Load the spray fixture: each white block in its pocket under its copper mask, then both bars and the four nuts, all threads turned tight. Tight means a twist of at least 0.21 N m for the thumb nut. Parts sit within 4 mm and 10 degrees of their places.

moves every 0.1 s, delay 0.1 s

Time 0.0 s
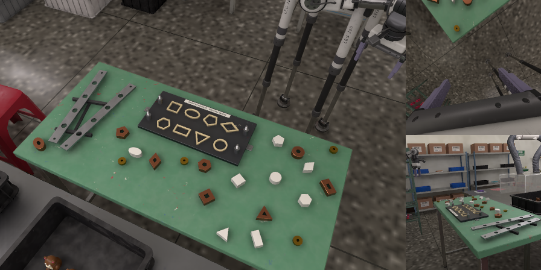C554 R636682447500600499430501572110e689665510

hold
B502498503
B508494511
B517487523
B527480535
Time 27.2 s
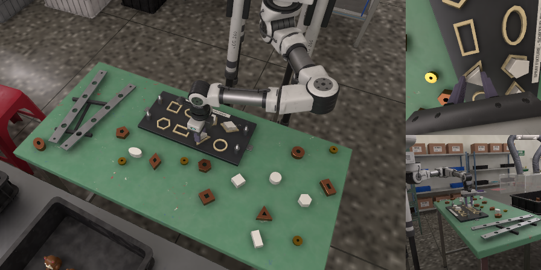C554 R494745422500600499543501590034e583674409

R500505500
hold
hold
R500500500
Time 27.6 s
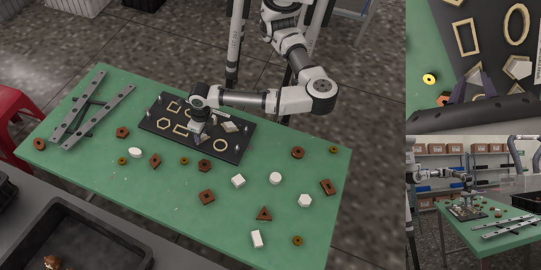C554 R494746422500600499543501590034e583675409

hold
hold
hold
R500500500500500500511
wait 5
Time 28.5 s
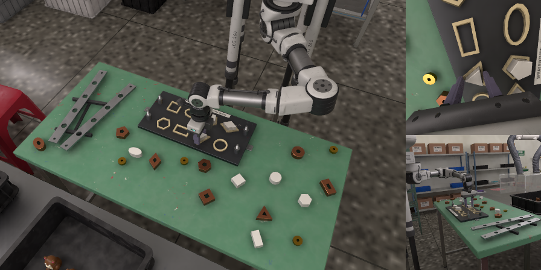C554 R494746422500600499543501590045e583675409

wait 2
R501488498500500500514
R504477493500499500500
R515474480500497500500
R525479466500495500500
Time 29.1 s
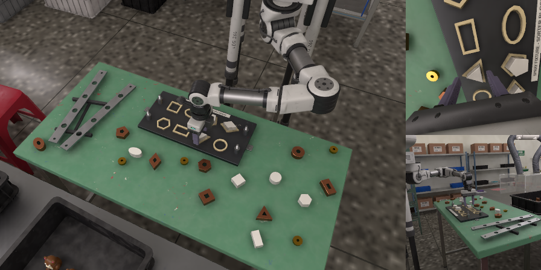C554 R495740420500600499542501591059e586672410

R532486456500494500500e532492511
R534491454500494500500e531492512
R535496453500493500500
R535498452500493500500
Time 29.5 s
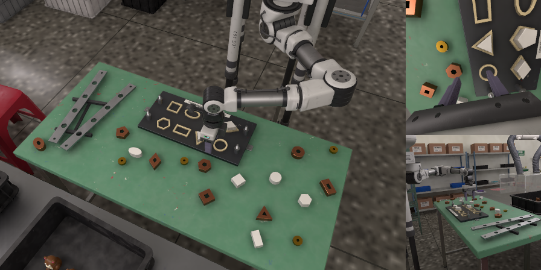C554 R507735403500600499534501594059e599670415

R534499452500493500500
R534500453500494499500e516499508
R534501453500494499500
R535501453500493500500
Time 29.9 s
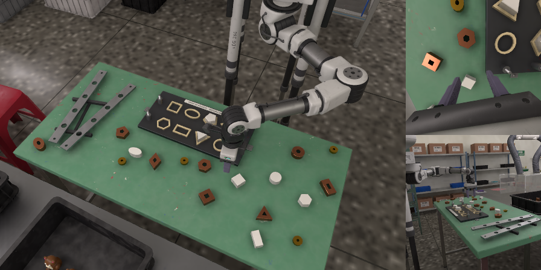C554 R521734383500600499525501597059e606670418

R535502453499493500500
R535503453499493500500e503503501
R533506454500494500500e499503499
R531508456500494500500e497506498
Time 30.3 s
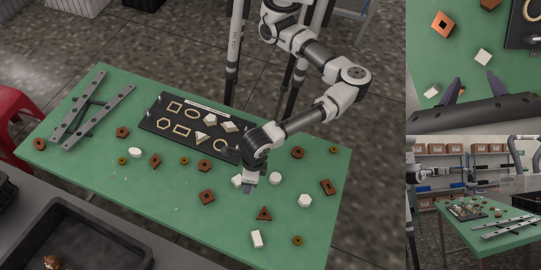C554 R536735364500600499516501599059e608672419

R526513464499495499500e495508497
R520516472499496499500e495509497
R511517484e497510498
R505515493e499509499
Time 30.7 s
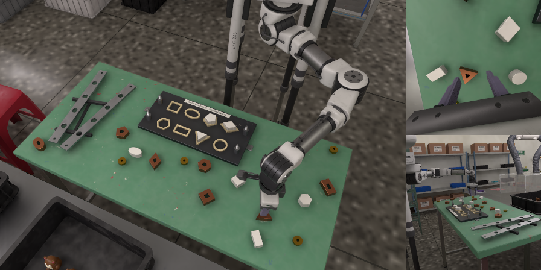C554 R545740350500600499509501600059e606676418

R501511499e500505500
hold
hold
hold
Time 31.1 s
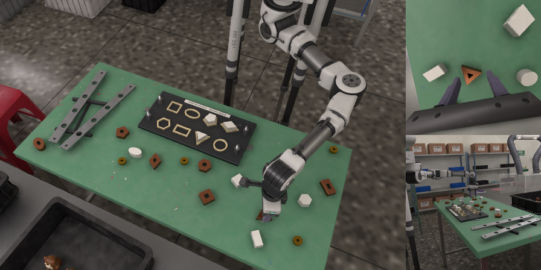C554 R546744349501600499509501600059e606677418

hold
R499507499
R499513499
R500516500
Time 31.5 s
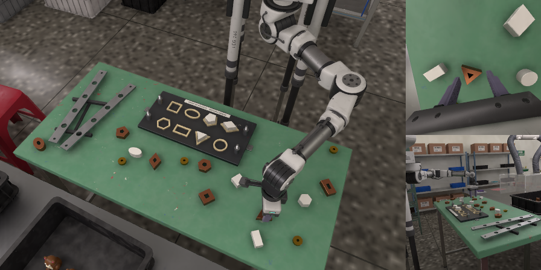C554 R546746349501600499509501600059e605679417

R500514500
hold
R500503500
hold
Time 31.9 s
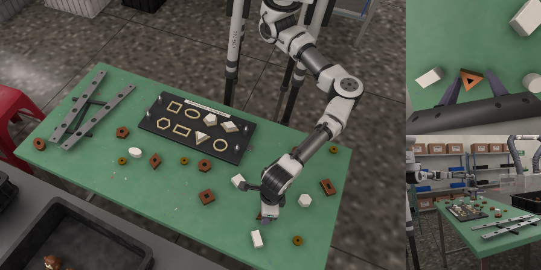C554 R546750349501600499509501600059e605681417

R500500500500500500460
R500500500500500500460
R500500500500500500460
R500500500500500500460
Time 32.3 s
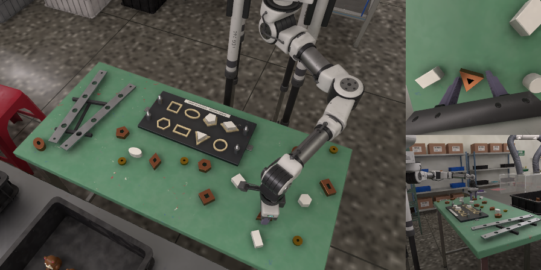C554 R546750349501600499509501600045e605681417

R500500500500500500490
R500500500500500500490
R500500500500500500490
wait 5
R499488501500499500500
R497475504500497500500
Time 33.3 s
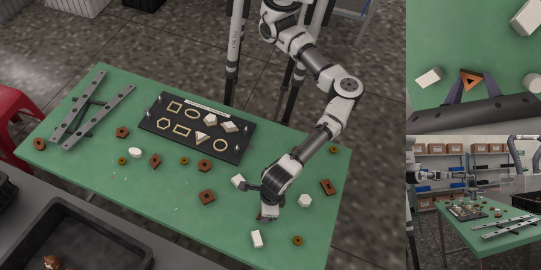C554 R546749349501600499509501600044e605681417

R490464514500493500500
R483463525500490500500e507475505
R476468534500489500500e505477504
R472477540501489500500e502480503
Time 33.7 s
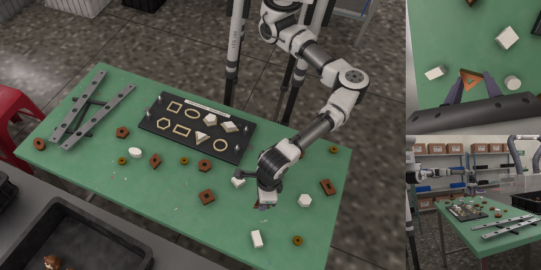C554 R540735358501600498497502600044e607672419

R469486544501489500500
R468490545500489500500
R467494546500489500500
R467497546501489501500e493494497
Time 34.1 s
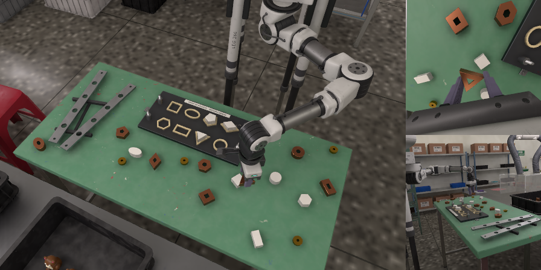C554 R527731376501600498481502598044e607668419

R467499546501488501500
R468499546501488500500
R468500546500489500500
R468501546500489500500e479496491
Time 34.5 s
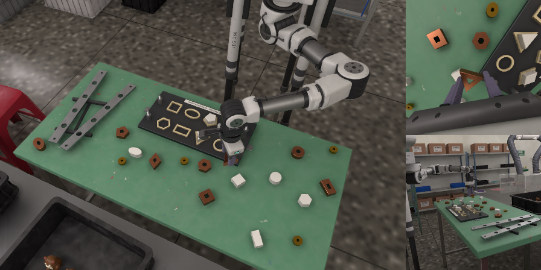C554 R514730395500600499466501594044e602666417

R467502546500489500500e475495490
R467503545501488500500e473494490
R469506543501489500500
R471508541500490500500
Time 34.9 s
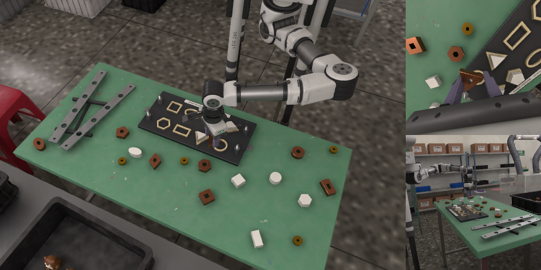C554 R501732413501600499451501587044e591664413

R476511534500492501500
R482515526500494501500
R490516515501496500500
R495515507
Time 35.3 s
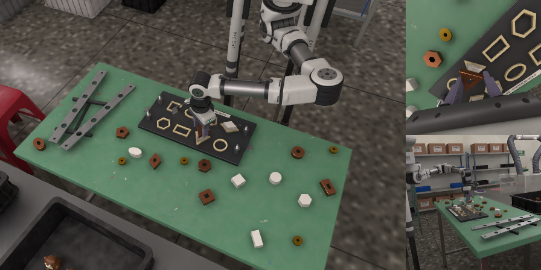C554 R493738425500600499444501583044e582667410

R499509501
hold
hold
R500500500
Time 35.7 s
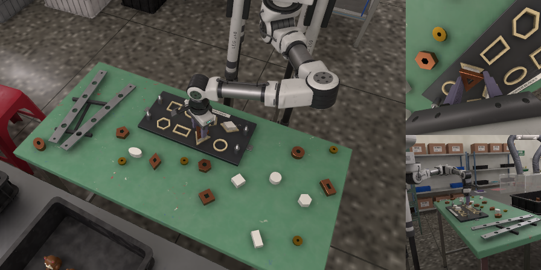C554 R493740425500600500443500582044e581668410

hold
R500501500
R500502500
R500504499e499498500
R500505499
R500506500
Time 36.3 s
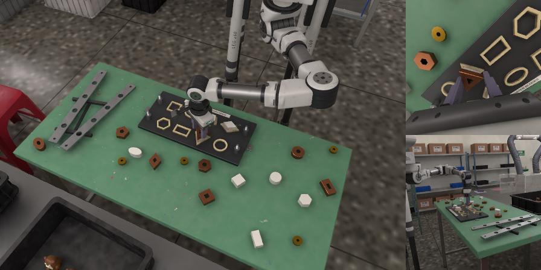C554 R493741425500600500443500582044e581668410

R500506501
R500506500
R500506500
R500506500
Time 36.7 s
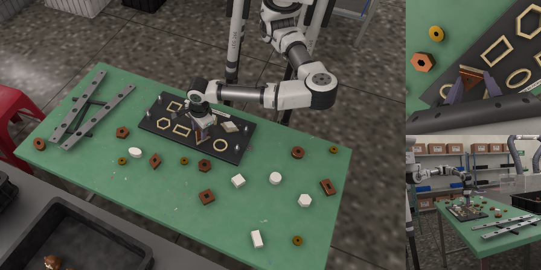C554 R493744425500600500443500582044e581670409

R500506500
R500504500
R500502500
hold
hold
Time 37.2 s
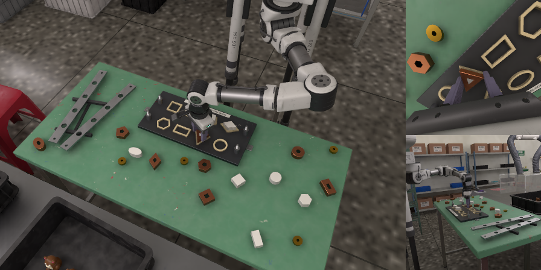C554 R493745425500600500443500582044e581671409

R500500500
hold
hold
hold
R500500500500500500511
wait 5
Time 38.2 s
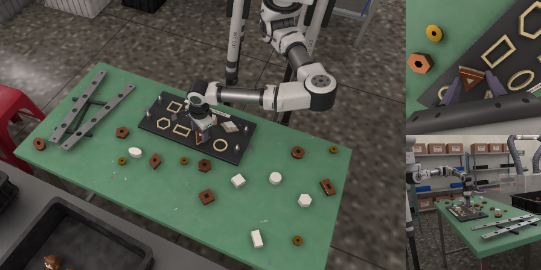C554 R493745425500600500443501582055e581671409

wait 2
R500490499500500500494
R503479496
R512475484
R522478471500501500500
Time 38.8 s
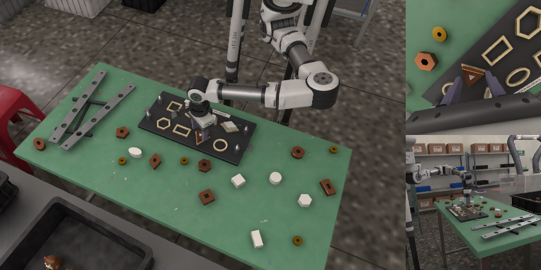C554 R495739423500600500443501583049e583668410

R528485461e533493510
R531491458e532495511
R532497457e529498511
R532499457499501500500e527501511
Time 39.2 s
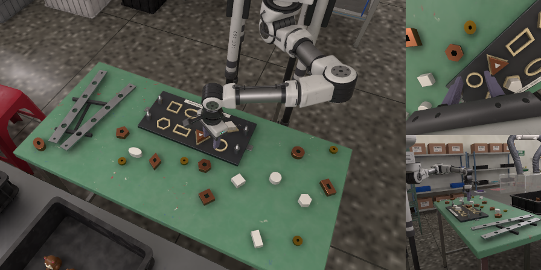C554 R507735406500600500444500583049e596666414

R532501457e523502510
R531503457e521504509
R530506459e516505507
R528509462e511506505
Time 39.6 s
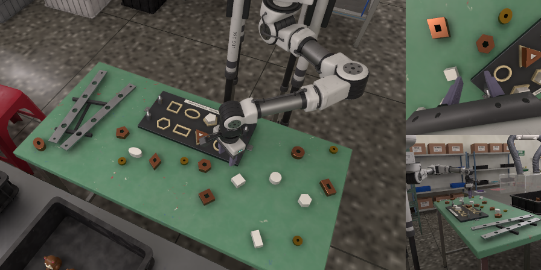C554 R519735389500600499445501584049e605667418

R523512469500501500500
R516515477
R509517488
R504515496
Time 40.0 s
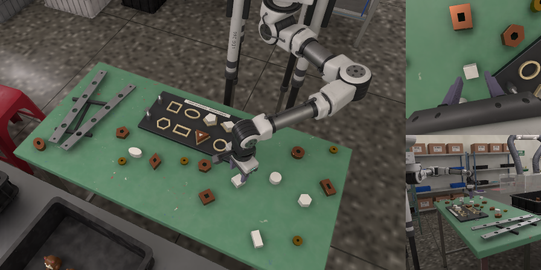C554 R527741379500600499446500584049e607671419

R501509500
hold
hold
hold
R499506500
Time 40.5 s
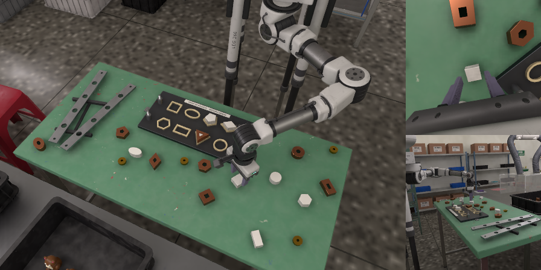C554 R527743379500600499446501584049e607673419

R499513500
R500516500
R500513500
R500508500
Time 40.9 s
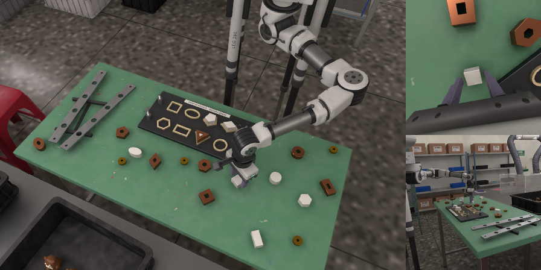C554 R527748378500600499446501584049e607675418

Re500499500
hold
R500499500500500500460
R500500500500500500460
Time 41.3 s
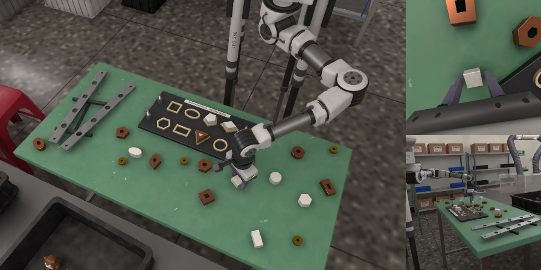C554 R527749378500600499446501584049e607676418

R500500500500500500460
hold
hold
R500500500500500500462
hold
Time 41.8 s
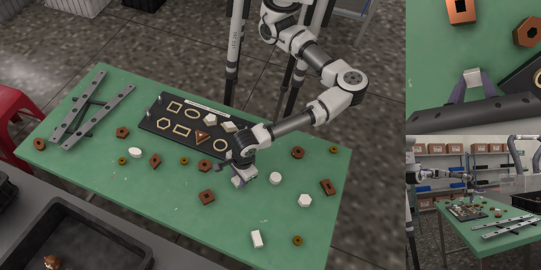C554 R527750378500600499446501584034e607676418

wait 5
R498487502500502500500
R495475507500505500500
R486467519500510500500e497480500
R477469532500514500500
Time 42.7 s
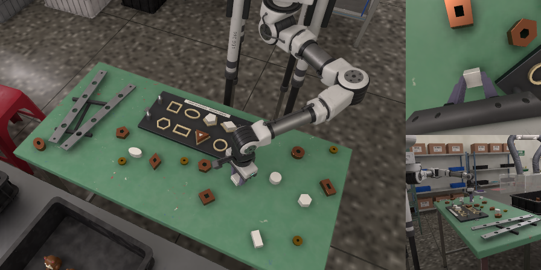C554 R526745380500600499448501586034e607673419

R470476541500516500500
R467484546500516500500
R466491547500516500500e479494491
R465495548501516500500e474495489
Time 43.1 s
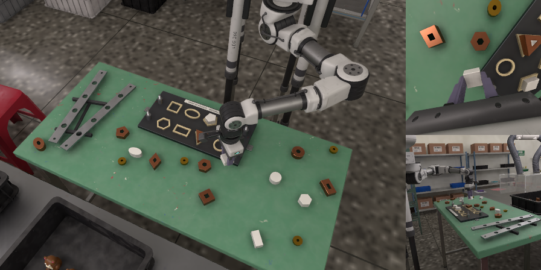C554 R513734397500600498470502595034e601667416

R465497548501516500500e472495489
R465499548501517500500
R466500548500517500500
R465500548500517500500
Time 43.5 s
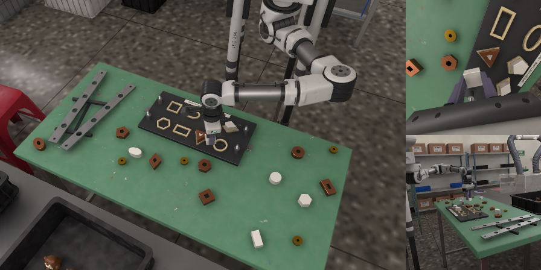C554 R499733417500600499493501600034e587666411

R465500548500516500500e456500490
R465501548501516500500e453500492
R465502548501516500500e449499495
R466503548500516500500
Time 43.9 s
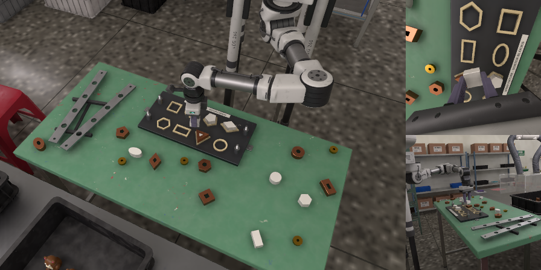C554 R487733434500600499513501599034e573666409

R466505546500516501500
R468508544500515501500
R473512537500513500500
R479515529500510500500
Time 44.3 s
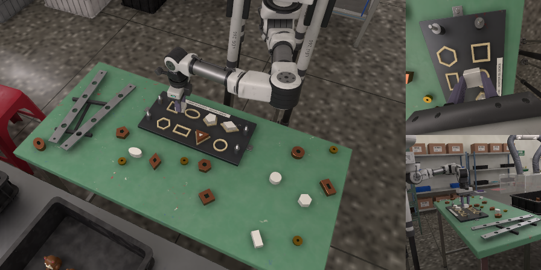C554 R472736455500600499537501593034e547669409

R487517517e478507504
R495516507
R499510501
hold
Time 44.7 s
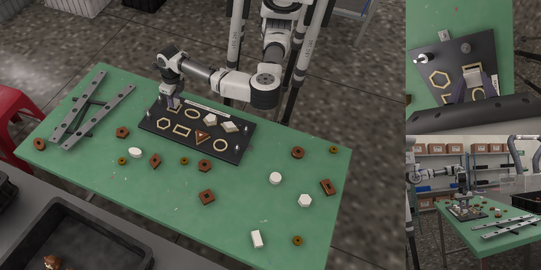C554 R467743461500600499543501590034e541671411

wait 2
R500500500
R500502500
R500504500
R500506500
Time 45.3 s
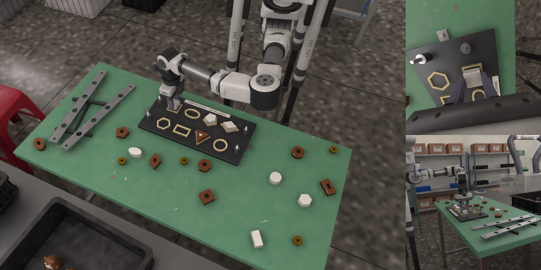C554 R467744461500600499543501590034e541672410

R500506500
R500506500
R500505500
hold
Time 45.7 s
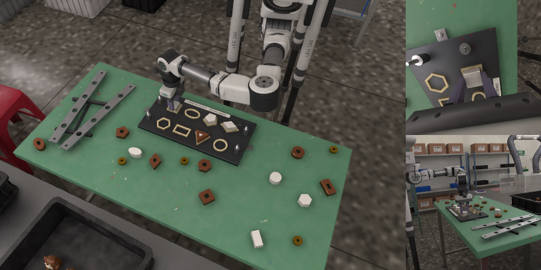C554 R467746461499600499543501591034e541673410

hold
R500500500
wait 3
R500500500500500500511
hold
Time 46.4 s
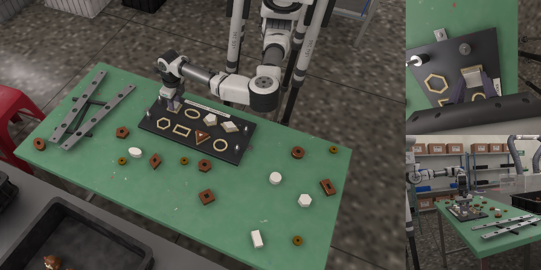C554 R467746461499600499543501591034e541673410

hold
hold
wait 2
R501488497500500500511
R503477492500498500500
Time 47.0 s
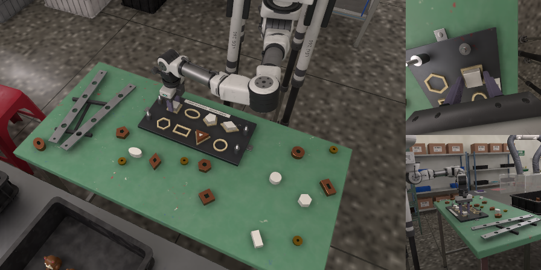C554 R467746461500600499543501591052e541673410

R508474476500493500500
R514480460500488500500e535488495
R517486448500485500500e542490495
R518491444500485500500e541493497
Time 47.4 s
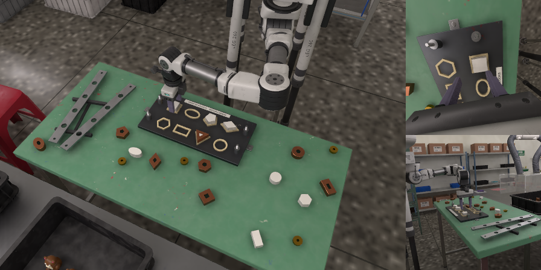C554 R471736450499600499532501595056e554668408

R518495444500485500500e540498498
R518498444500485500500e535499500
R519499444500485500500e531501501
R519500443500485500500e527500502
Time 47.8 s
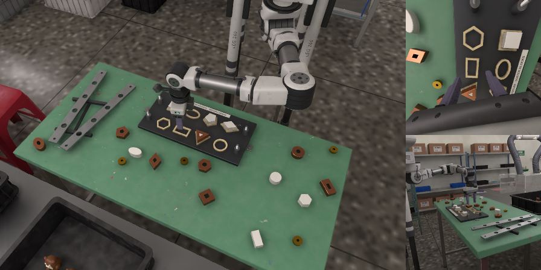C554 R478734427499600499511501599056e569668408

R518500444500485500500
R518501444500485500500
R518501444499485500500
R519501444499485500500e513500502
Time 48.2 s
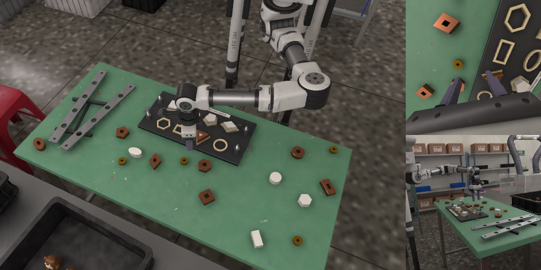C554 R486734404499600500490500599056e577669409

R519502444499485500500e507500501
R518503444500485500500e503503500
R518507446500485500500e500507499
R517509448500486500500e498507499
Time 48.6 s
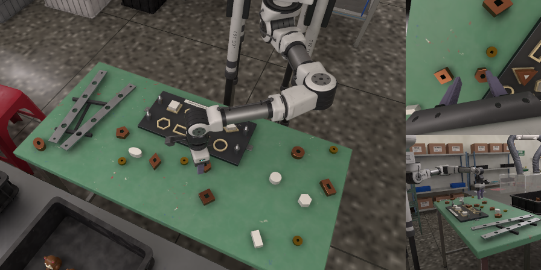C554 R493735381500600500469500595056e580670409

R514512456499488500500
R511515467499491500500
R506517481
R502516492
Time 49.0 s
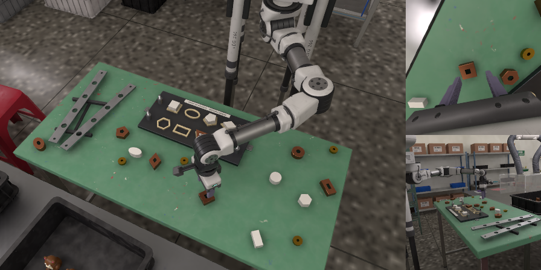C554 R499740365500600499455500589056e578674409

R500510499
R500504500
R500500500500499500500
hold
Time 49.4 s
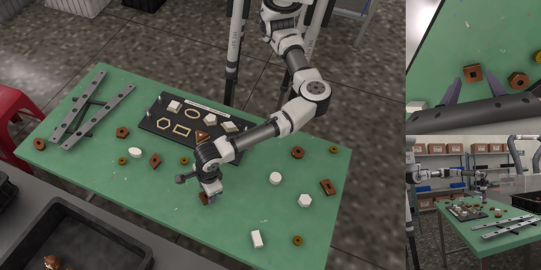C554 R499744364500600499455501589056e578676408

hold
R500507500
R499514500
R499517500e498506498
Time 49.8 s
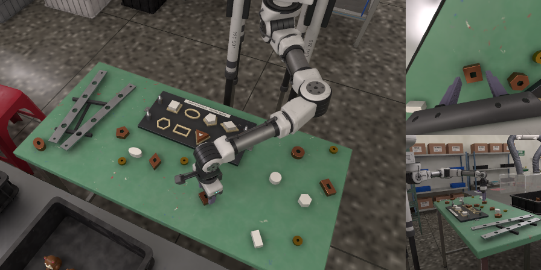C554 R499746364500600499454501589056e578678408

R500515500
R501509500
hold
R500500500
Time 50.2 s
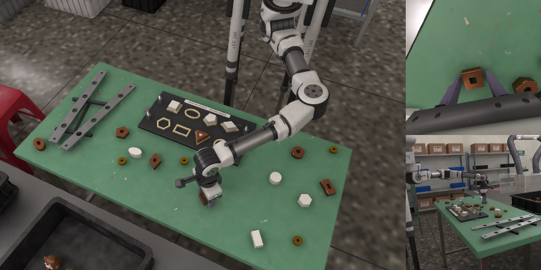C554 R499751364500600499454501589056e577679408

R500499500500501500460
R500499500500501500460
R500500500500500500460
R500500500500499500460
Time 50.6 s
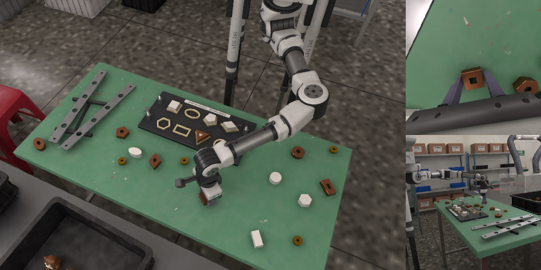C554 R499750364500600499455501589041e577679408

R500500500500500500490
R500500500500500500490
R500500500500500500490
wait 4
R499487502500502500500
R498473506500505500500
